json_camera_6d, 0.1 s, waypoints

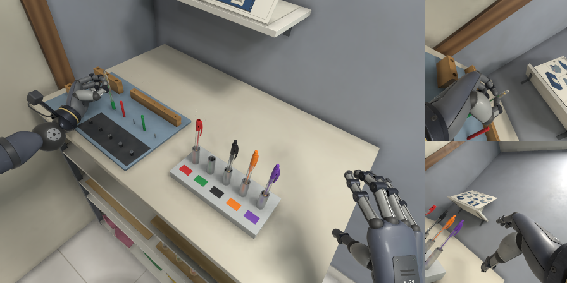R 227 112 432, -10 -37 92, 4 -93 -37, 96, tips 15 -12 123, 21 106 124, 4 106 125, -13 107 122, -28 104 102. L -304 -177 737, 83 -46 32, 56 64 -53, 0, tips 18 -36 107, 19 -55 109, 6 -44 65, -10 -42 58, -22 -41 52. Base. Camera 553, 8 -68 -72
{"right": {"position": [0.227, 0.112, 0.432], "rotation": [-0.994, -0.002, -0.107, 0.041, -0.929, -0.369], "gripper": 0.096, "thumb": [0.015, -0.012, 0.123], "index": [0.021, 0.106, 0.124], "middle": [0.004, 0.106, 0.125], "ring": [-0.013, 0.107, 0.122], "little": [-0.028, 0.104, 0.102]}, "left": {"position": [-0.304, -0.177, 0.737], "rotation": [-0.042, -0.621, -0.783, 0.555, 0.637, -0.535], "gripper": 0.000, "thumb": [0.018, -0.036, 0.107], "index": [0.019, -0.055, 0.109], "middle": [0.006, -0.044, 0.065], "ring": [-0.010, -0.042, 0.058], "little": [-0.022, -0.041, 0.052]}, "base": [0.000, 0.000, 0.000]}

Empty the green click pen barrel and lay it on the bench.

{"right": {"position": [0.227, 0.111, 0.432], "rotation": [-0.994, -0.004, -0.109, 0.044, -0.931, -0.361], "gripper": 0.096, "thumb": [0.015, -0.012, 0.123], "index": [0.021, 0.106, 0.124], "middle": [0.004, 0.106, 0.125], "ring": [-0.013, 0.107, 0.122], "little": [-0.028, 0.104, 0.102]}, "left": {"position": [-0.305, -0.175, 0.739], "rotation": [-0.042, -0.621, -0.783, 0.555, 0.637, -0.535], "gripper": 0.000, "thumb": [0.018, -0.040, 0.104], "index": [0.020, -0.051, 0.105], "middle": [0.006, -0.045, 0.065], "ring": [-0.011, -0.042, 0.058], "little": [-0.021, -0.040, 0.053]}, "base": [0.000, 0.000, 0.000]}
